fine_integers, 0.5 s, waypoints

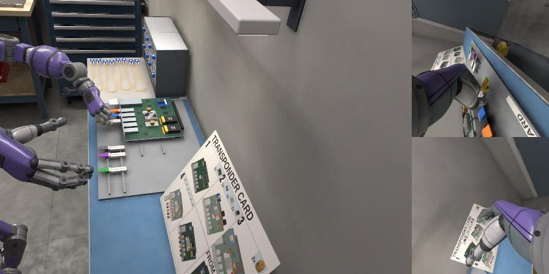R 421 -356 414, 86 43 -27, 35 -89 -30, 96, tips 15 -12 123, 21 106 124, 4 106 125, -13 107 122. L 492 236 40, 63 -1 -77, 1 100 0, 5, tips 15 -34 124, 15 -62 125, 7 -45 63, -10 -42 56. Base. Camera 487 -845 815, 28 74 -61, 96 -27 11
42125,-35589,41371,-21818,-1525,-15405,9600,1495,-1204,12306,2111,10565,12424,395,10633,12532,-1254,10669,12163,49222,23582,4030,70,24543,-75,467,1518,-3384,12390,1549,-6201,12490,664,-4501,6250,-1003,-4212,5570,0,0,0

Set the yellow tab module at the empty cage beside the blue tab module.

42125,-35590,41372,-21819,-1525,-15405,9600,1492,-1201,12307,2112,10562,12425,393,10631,12533,-1256,10666,12164,49842,23611,4017,3,24657,-108,0,1673,-4693,11982,1735,-4905,12060,658,-4453,6328,-1000,-4178,5630,-10,-1,1
